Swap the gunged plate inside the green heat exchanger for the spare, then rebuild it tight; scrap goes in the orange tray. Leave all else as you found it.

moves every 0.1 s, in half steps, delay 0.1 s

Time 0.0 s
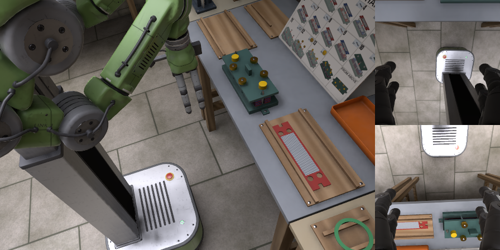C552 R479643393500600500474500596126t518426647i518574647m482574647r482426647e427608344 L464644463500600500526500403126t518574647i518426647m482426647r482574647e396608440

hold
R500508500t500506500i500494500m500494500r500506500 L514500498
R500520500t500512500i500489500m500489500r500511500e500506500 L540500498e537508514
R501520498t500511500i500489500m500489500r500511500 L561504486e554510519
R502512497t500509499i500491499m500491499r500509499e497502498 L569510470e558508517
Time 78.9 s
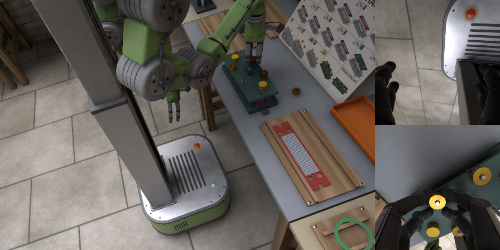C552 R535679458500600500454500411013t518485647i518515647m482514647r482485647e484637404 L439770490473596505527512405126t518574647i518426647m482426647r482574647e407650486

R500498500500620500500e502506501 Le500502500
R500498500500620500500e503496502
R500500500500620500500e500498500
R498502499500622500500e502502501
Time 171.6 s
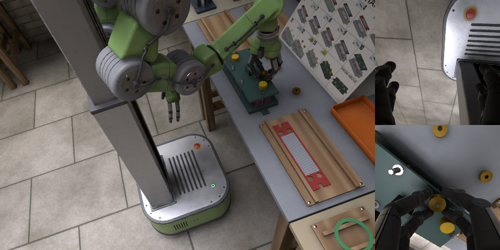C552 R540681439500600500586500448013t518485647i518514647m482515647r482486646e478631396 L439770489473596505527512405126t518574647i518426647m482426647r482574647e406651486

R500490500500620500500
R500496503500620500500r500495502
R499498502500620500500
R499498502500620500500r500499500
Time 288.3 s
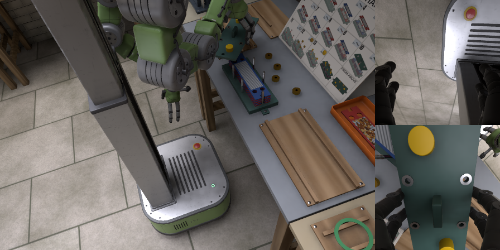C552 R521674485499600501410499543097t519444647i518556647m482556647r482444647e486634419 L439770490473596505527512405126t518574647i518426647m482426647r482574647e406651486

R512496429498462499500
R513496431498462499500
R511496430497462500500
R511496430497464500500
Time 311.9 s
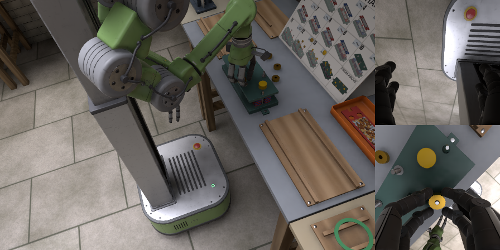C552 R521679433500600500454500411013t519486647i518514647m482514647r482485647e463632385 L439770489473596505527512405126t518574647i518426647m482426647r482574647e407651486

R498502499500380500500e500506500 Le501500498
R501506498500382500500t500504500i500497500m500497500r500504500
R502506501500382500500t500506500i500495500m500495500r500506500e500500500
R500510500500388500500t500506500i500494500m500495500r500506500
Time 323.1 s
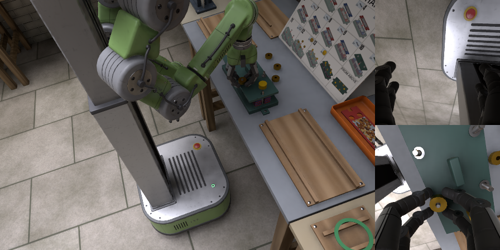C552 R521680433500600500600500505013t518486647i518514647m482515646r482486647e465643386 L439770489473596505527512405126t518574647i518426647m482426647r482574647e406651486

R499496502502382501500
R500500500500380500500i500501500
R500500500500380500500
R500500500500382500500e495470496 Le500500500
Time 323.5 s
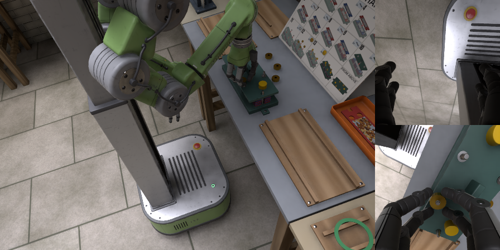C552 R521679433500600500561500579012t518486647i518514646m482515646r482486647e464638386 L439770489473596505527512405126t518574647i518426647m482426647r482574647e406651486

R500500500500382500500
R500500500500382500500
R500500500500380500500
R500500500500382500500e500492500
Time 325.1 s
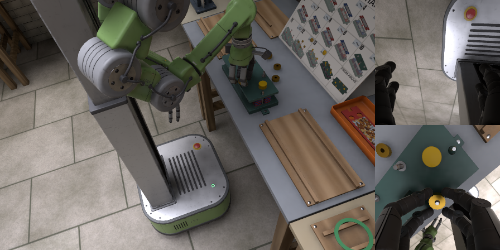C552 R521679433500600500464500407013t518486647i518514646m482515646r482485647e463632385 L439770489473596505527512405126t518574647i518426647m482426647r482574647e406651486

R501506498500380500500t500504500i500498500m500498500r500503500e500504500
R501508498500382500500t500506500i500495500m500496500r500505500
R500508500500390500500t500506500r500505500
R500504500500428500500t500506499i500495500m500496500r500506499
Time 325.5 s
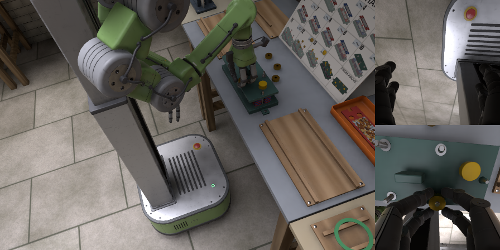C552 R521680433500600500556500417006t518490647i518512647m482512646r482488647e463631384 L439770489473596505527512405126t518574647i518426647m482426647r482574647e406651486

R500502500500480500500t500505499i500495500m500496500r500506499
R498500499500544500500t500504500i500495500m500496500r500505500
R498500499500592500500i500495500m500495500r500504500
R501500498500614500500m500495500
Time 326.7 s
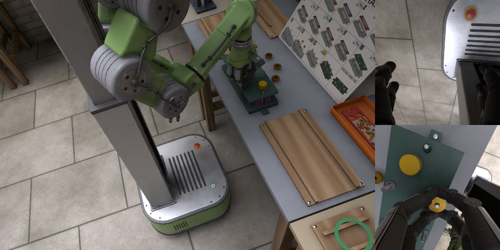C552 R521681433500600500415500448000t520496646i518503645m482504645r482498645e465641386 L439770489473596505527512405126t518574647i518426647m482426647r482574647e406651486

R500500500500618500500t498533476i500458464m500458465r500540466e500496500
R498500499500618500500t498534475i500457463m500457464r500541465e500496500
R498500499500620500500t498536472i500455459m500455459r500542461
R500500497500620500500t498534475i500457464m500458464r500539466e500504500
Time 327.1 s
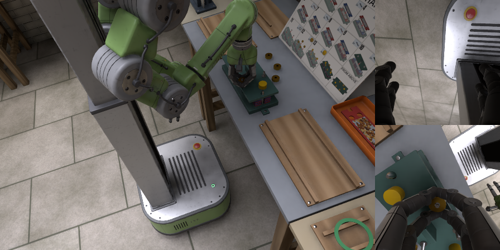C552 R521681433500600500405500530000t520495647i518503645m482505646r482499644e465641386 L439770489473596505527512405126t518574647i518426647m482426647r482574647e406651486

R498500499500620500500i500457463m500457463r500540465e498500499
R498500499500618500500t499537472i500455459m500455459r500542462e498498499
R498500499501618498500t499535473i500456461m500456462r500540464e498500499
R498500499501620498500t499535474i500457462r500540465e498500499
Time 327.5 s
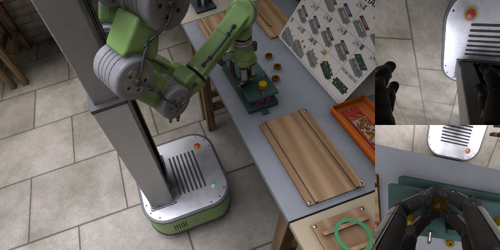C552 R521681433500600500461500592000t520495647i518503645m482505646r482500644e465641386 L439770489473596505527512405126t518574647i518426647m482426647r482574647e407651486

R498498499500620500500i500456461r500540464e498500499
R498498499502618501500t498534474m500455460r500541463e500500500
R498500499502618501500t498531478i500461468m500458466r500537469e498500499
R498500499500620500500t498535473i500456460m500454458r500541462e498500499
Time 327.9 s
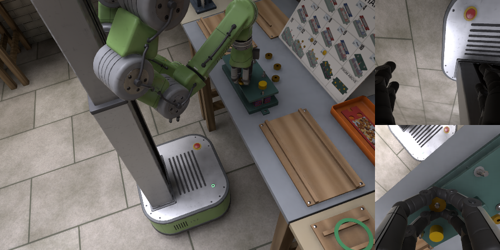C552 R521681433500600500544500590000t521496646i518502645m482506647r482500644e465641386 L439770489473596505527512405126t518574647i518426647m482426647r482574647e407651486

R498498499500618500500t498534474i500457462m500455461r500540464e500500500
R498500499501618498500t498534475i500459465m500456463r500538467
R500500500501612498500t498532477i500461468m500458466r500536470
R500500500500572500500t498523485i500470479m500467477r500527481
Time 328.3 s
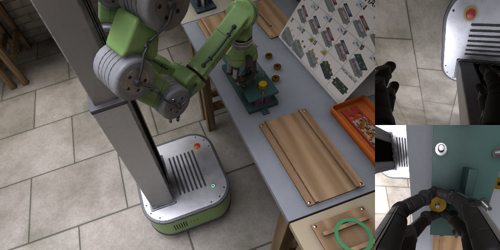C552 R521681433500600500597500526000t521495647i518503645m482507647r482500644e465642386 L439770489473596505527512405126t518574647i518426647m482426647r482574647e406651486

R500500500500528500500t498506495i500492494m500488492r500505496
Rt498493499i500509501m500505499r500488502
R500500500500500500500t499492500i500511502m500507500r500485503
Rt499493501i500511503m500508502r500485504
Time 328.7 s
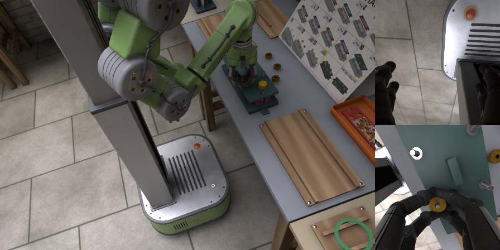C552 R521681433500600500600500494000t520492646i518504644m482506645r482499643e465644386 L439770489473596505527512405126t518574647i518426647m482426647r482574647e406651486

Ri500510502m500506501r500488503
Rm500503500r500494501
Rm500501500r500499500
Rr500502499
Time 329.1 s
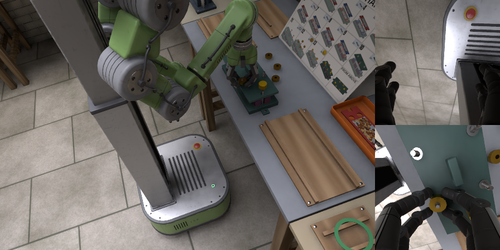C552 R521681433500600500600500494013t519485647i518515647m482515647r482483647e465644386 L439770489473596505527512405126t518574647i518426647m482426647r482574647e406651486

hold
Rr500502500
hold
R500498500t500497500i500505500m500503500r500497500
R500484500t500495500i500508500m500505500r500495500
R500470500i500505500
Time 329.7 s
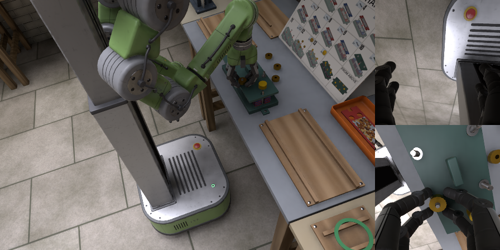C552 R521681433500600500600500494019t519484647i518518647m482516647r482484647e465644386 L439770489473596505527512405126t518574647i518426647m482426647r482574647e406651486

R500456500500498500500i500501500
R502452504500492500500i500498500
R507466513500474500500
R517486523499450502500e519470515 Le498500499
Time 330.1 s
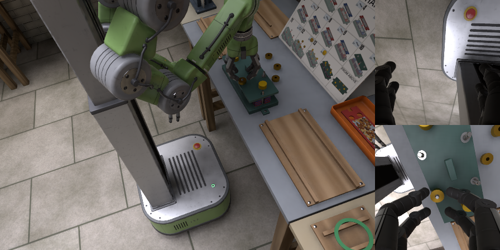C552 R521672434500600500600500498024t519480647i518521647m482520647r482480647e466638387 L439770489473596505527512405126t518574647i518426647m482426647r482574647e406651486

R526498535499424502500e526468522 Le498500499
R531498544500404500500e532474527
R534498551501394498500e536478533 Le504498501
R534498551501392498500e536486535
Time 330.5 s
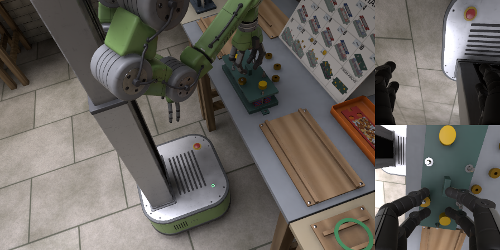C552 R528671443500600499579501562024t519480647i518520647m482520647r482480647e474631394 L439770489473596505527512405126t518574647i518426647m482426647r482574647e407650486

R535500550500392500500e537486537 Le500502500
R535500550502390501500
R534500551502392501500
R535498550503392500500e536494538
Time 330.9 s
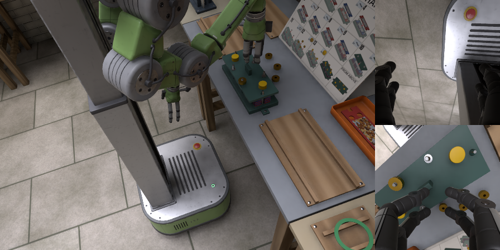C552 R534671452499600499522501598024t519480647i518520647m482520647r482480647e480628400 L439770489473596505527512405126t518574647i518426647m482426647r482574647e407650486

R535498550503392500500
R533500548501392498500
R532498550501390498500
R532498550501392498500
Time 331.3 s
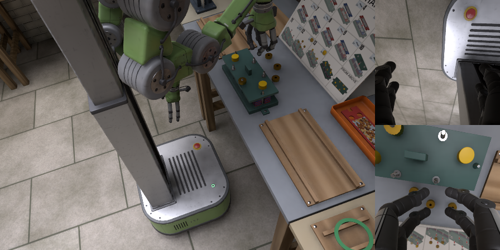C552 R542671464500600499438500579024t519480647i518520647m482520647r482480647e490624410 L439770490473596505527512405126t518574647i518426647m482426647r482574647e406651486

R535498550503392500500
R533500548502392501500
R532504547500394500500
R530510543501404498500
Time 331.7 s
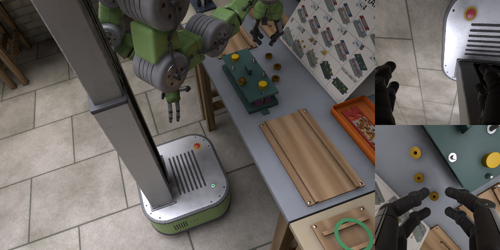C552 R548671474499600499402499522024t519480647i518520647m482520647r482480647e496620417 L439770490473596505527512405126t518574647i518426647m482426647r482574647e406651486

R523528533501426498500
R516548522503448500500
R507566511503472500500
R502574501e498528499
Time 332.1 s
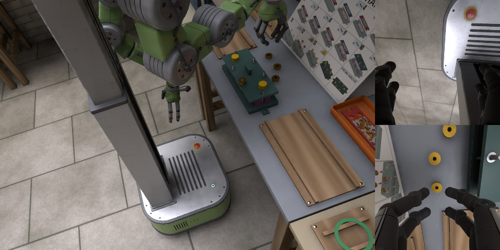C552 R553679481499600499404499473024t519480647i518520647m482520647r482480647e501618424 L439770490473596505527512405126t518574647i518426647m482426647r482574647e406651486

R498560496
R498538496
R498516496
R497506498
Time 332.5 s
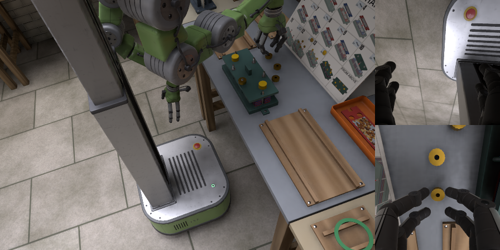C552 R553689481499600500404499471024t519480647i518520647m482520647r482480647e501623424 L439770490473596505527512405126t518574647i518426647m482426647r482574647e406651486

hold
hold
R501506498
R501514498
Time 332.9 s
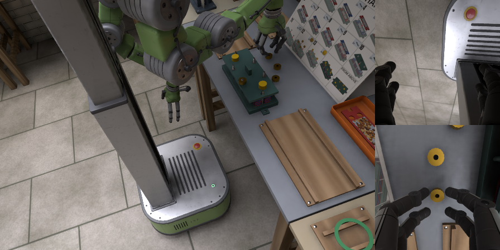C552 R553690481500600500404500472024t519480647i518520647m482520647r482480647e501623424 L439770490473596505527512405126t518574647i518426647m482426647r482574647e406651486

R498526499
R498534499
R498530499
R500520497
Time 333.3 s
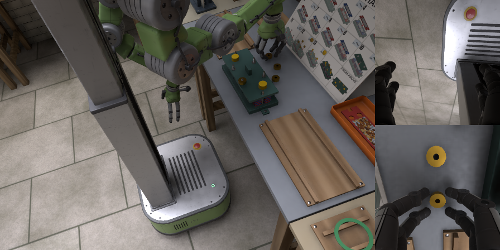C552 R553696481499600500404499472024t519480647i518520647m482520647r482480647e501625424 L439770490473596505527512405126t518574647i518426647m482426647r482574647e406651486

R498508499501500498500
hold
hold
Rt500503500i500497500m500498500r500503500
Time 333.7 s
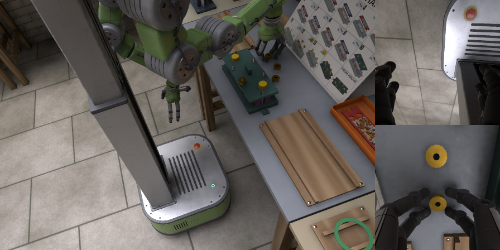C552 R553697481500600500404500472023t519480647i518520647m482520646r482480647e501627424 L439770490473596505527512405126t518574647i518426647m482426647r482574647e406651486

Rt500506500i500495500m500495500r500505500
hold
Rt500506500i500495500m500495500r500505500
Rt500506500i500495500m500495500r500505500
Rt500506500i500495500m500495500r500505500
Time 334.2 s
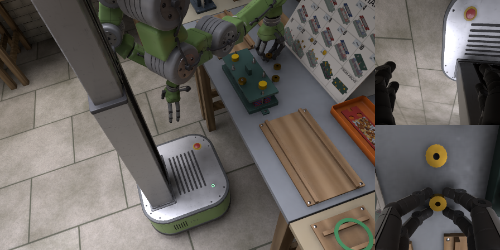C552 R553697481500600500404500472013t519486647i518515647m482515646r482485647e501627424 L439770490473596505527512405126t518574647i518426647m482426647r482574647e406651486

Rt500506500i500495500m500495500r500505500
Rt500506500i500495500m500495500r500505500
Rt500501500i500499500m500501500r500505500
Rm500501500r500505500
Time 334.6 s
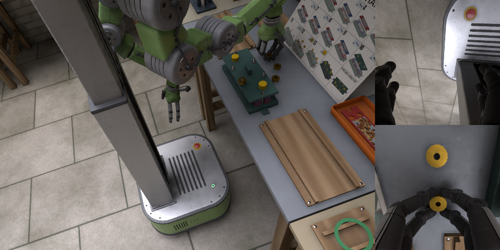C552 R553697481500600500404500472002t519492648i518511647m482510647r482491647e501627424 L439770490473596505527512405126t518574647i518426647m482426647r482574647e406651486

Rt500508496i500489496m500490496r500509496
Rt500515493i500481491m500480491r500517491
Rt500519490i500475486m500474486r500522486
Rt500514492i500479488m500480489r500518489
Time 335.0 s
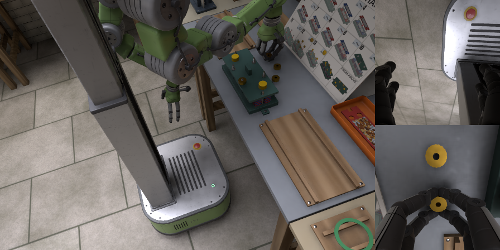C552 R553698481500600500404500472000t519496646i518508646m482507646r482495646e501627424 L439770490473596505527512405126t518574647i518426647m482426647r482574647e406651486

Rt499511495i500484492m500485493r500514493
Rt499508496r500511494
hold
Rt499508496r500512494
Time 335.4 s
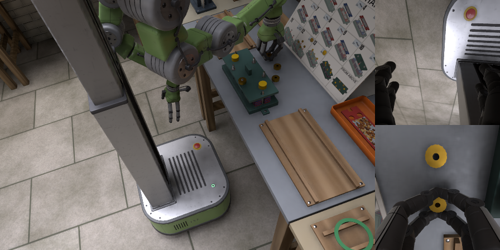C552 R553698481500600500404500472000t520499645i518505645m482503644r482497644e501627424 L439770490473596505527512405126t518574647i518426647m482426647r482574647e406651486

hold
hold
Ri500486493
Rm500488494r500513493
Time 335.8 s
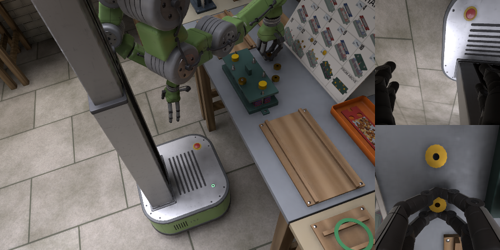C552 R553698481500600500404500472000t520499645i518505645m482503644r482497645e501627424 L439770490473596505527512405126t518574647i518426647m482426647r482574647e406651486

R498498496t499509495
hold
hold
R498486499
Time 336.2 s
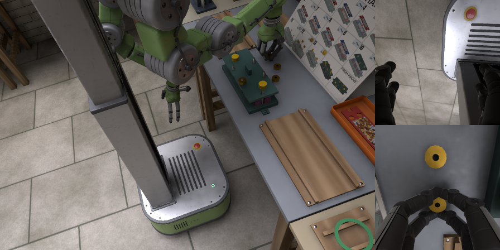C552 R553698480500600500404500472000t520499645i518505645m482503644r482497645e501627424 L439770490473596505527512405126t518574647i518426647m482426647r482574647e406651486

R498468499
R498444499i500484492m500487493r500515493
R498424499
R498412499500502500500t498510495
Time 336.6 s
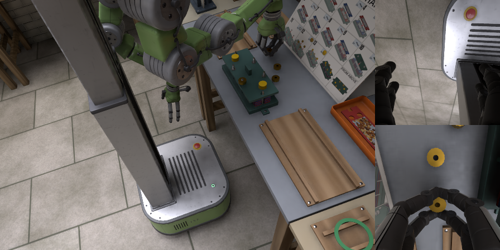C552 R553690480500600500404500472000t520499645i518505645m482503644r482496645e500625423 L439770490473596505527512405126t518574647i518426647m482426647r482574647e406651486

R496412495499508502500t498512494i500482491m500485492r500517491
R488428486499524502500t499513493i500480489m500482490r500519489
R478448473500544500500t499514492i500479488m500481489r500521488
R465474457500568500500i500478488e468504466
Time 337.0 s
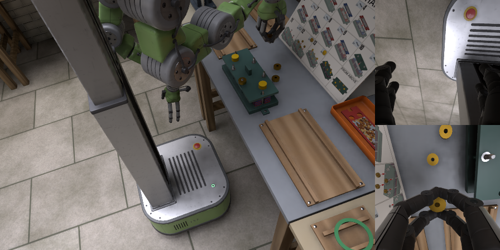C552 R551674479500600501401500483000t520499645i518505645m482502644r482496645e500619422 L439770490473596505527512405126t518574647i518426647m482426647r482574647e406651486

R458490447499588502500m500481489
R452498441499598502500e460534454 Le500500503
R452500441499600502500t498514492i500478487r500522487e458536453
R453502443499596502500
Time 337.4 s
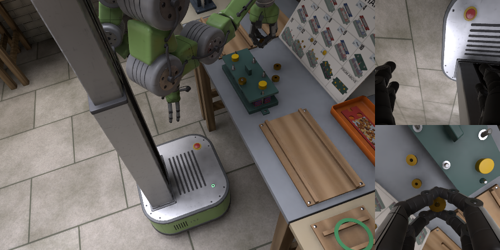C552 R542671468501600501410500544000t520499645i518505646m482502644r482496646e492622413 L439770489473596505527512405126t518574647i518426647m482426647r482574647e406651486

R460506451499586502500
R471514462499564502500
R481520475499540502500
R491512488499520502500e490504490
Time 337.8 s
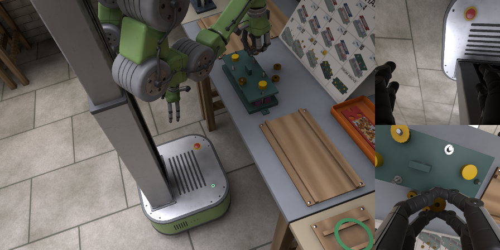C552 R535673459501600501446500584000t520499645i518505646m482502644r482496646e484628405 L439770489473596505527512405126t518574647i518426647m482426647r482574647e406651486

Re497496498
hold
hold
R498506499
